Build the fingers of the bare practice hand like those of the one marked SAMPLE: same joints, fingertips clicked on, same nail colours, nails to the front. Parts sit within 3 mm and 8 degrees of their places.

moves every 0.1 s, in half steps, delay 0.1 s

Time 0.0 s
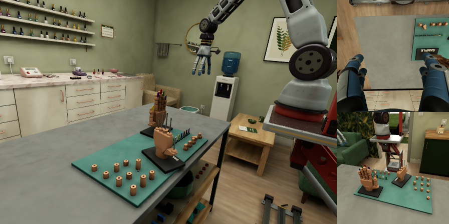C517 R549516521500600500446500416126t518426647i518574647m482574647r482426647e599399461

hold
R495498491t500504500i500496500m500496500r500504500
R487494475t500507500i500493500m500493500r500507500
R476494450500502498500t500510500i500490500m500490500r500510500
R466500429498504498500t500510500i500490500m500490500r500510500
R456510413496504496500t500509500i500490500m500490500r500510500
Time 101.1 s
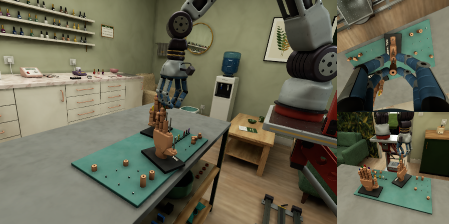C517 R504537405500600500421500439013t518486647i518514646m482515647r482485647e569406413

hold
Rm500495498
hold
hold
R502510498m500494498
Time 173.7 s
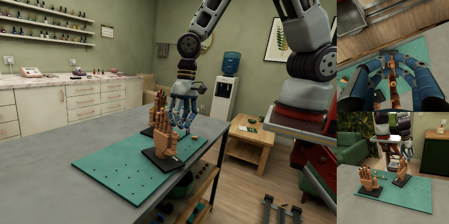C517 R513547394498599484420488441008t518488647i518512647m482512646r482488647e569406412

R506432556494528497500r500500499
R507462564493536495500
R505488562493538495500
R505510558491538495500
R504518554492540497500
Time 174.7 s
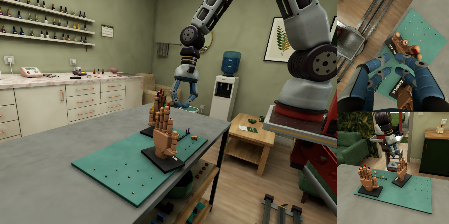C517 R515542421492596475400491499009t518487647i518512647m482513646r482488646e572404430

R504534554494540497500
R504538556491540495500
R505544558491540495500
R505556564491540495500
R508568568494538497500
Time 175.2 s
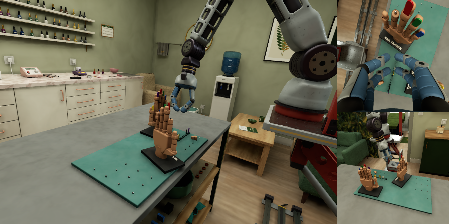C517 R516551433486595472405496531009t518487647i518512647m482513646r482488646e568408439

R508584566496532496500
R509594557498524498500
R505592542
R503578526500504500500
R501558512
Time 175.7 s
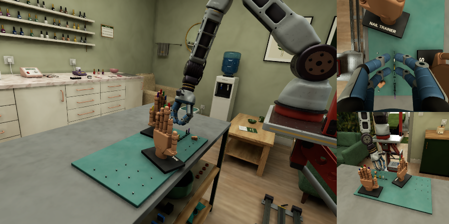C517 R517572448482594471415500553009t518487647i518512647m482513647r482488646e557423454

R501538506
R500520502
R500512500
hold
R500502500
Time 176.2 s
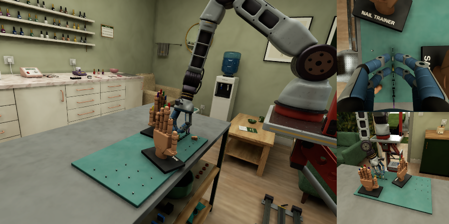C517 R517581450482594472415500553009t518487647i518512647m482513647r482488646e552431457

R500500500
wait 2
R500518502
R501532506498502500500t500502500i500498500m500498500r500501500
R501532506t500505500i500495500m500495500r500504500
R500518502t500505500
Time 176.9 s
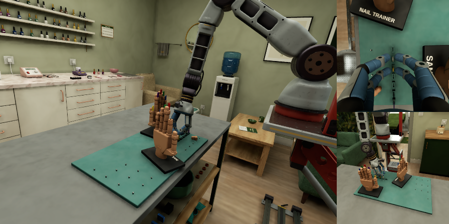C517 R517586450482594471416500554007t518488647i518511647m482512647r482488646e550435459

Rt500505500i500494500m500495500r500504500
R500504500t500505500m500495500r500504500
Rr500504500
Rt500503498i500495497m500496498r500504498
Rt500503497i500493496m500495497r500505497
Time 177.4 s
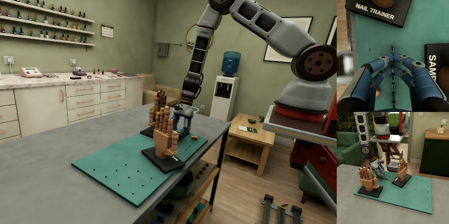C517 R517587450482594471416500554000t518494648i518507648m482507647r482492647e549436459

Ri500494497
Rr500504498
R500494500
R500482500
R500462496
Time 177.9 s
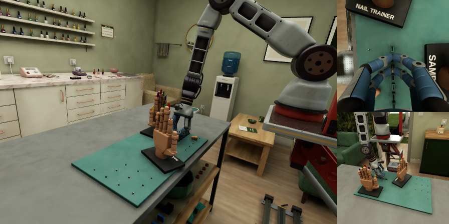C517 R517587450482594471416500554000t518494646i518506646m482507646r482492646e550436459

R499442492500498500500t500503499
R496422480500492500500
R496408464500486500500
R494406448500476500500i500496498
R493412440500468500500
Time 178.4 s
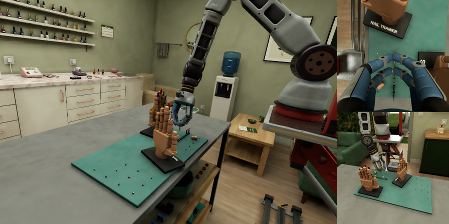C517 R517566444484594470411500546000t518493646i518506646m482507646r482492646e559419450

R493426438500462498500
R495438440498460498500
R494448444498458500500
R496454448498460500500
R494458448500460500500
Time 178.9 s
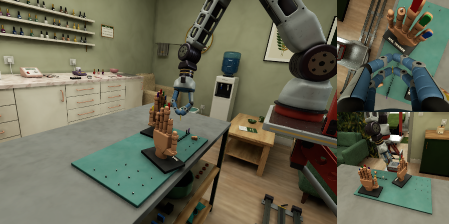C517 R516550429495594466401500513000t518493646i518506646m482507646r482492646e565410438

R496462450500460500500
R494462450500458500500t500502498
R494462452498460500500
R494462450498460500500
R496462450498460500500
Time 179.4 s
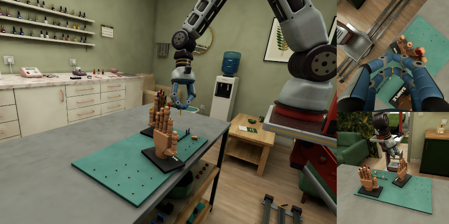C517 R515542417506594466402500481000t518493646i518506646m482507646r482492646e567407431

R496466446500460500500t500503499
R494470444500460500500
R493484438500460498500
R490506431500460498500
R491534437500470500500
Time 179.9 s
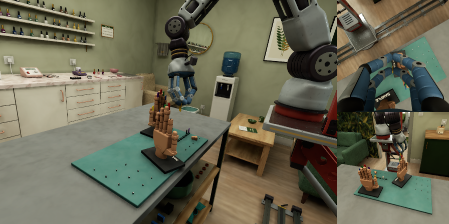C517 R514535401519594472416501445000t518493646i518506646m482507646r482492646e567407420

R495556454
R497560478498496500500
R499548490t500502499
R500530498
R500518500i500497498
